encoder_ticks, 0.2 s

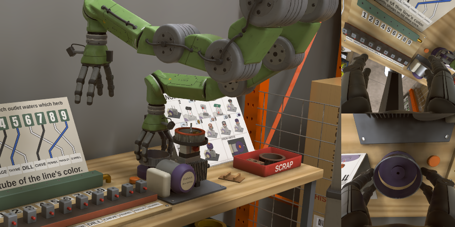R joints 9 27 16 45 146 106 68, 597 -283 75, 0 0 -100, 35 94 0, 97, tips 19 -58 147, 18 55 147, -18 55 147, -18 -57 146. L joints -15 34 52 25 124 142 -122, 629 50 328, 0 0 -100, 14 -99 0, 126, tips 18 74 147, 18 -74 147, -18 -74 147, -18 74 147. Torso joints 841. Base. Camera -260 1416 635, 42 -88 -21, -90 -44 5
2153,2354,2229,2556,3713,3250,2819,97,19,-58,147,18,55,147,-18,55,147,-18,-57,146,1876,2433,2637,2329,3461,3665,656,126,18,74,147,18,-74,147,-18,-74,147,-18,74,147,841,0,0,2048

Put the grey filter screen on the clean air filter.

2152,2302,2325,2609,3639,3392,2746,82,19,-51,148,18,38,148,-18,38,148,-18,-37,147,1876,2432,2638,2329,3461,3665,656,126,18,74,147,18,-74,147,-18,-74,147,-18,74,147,841,0,0,2048
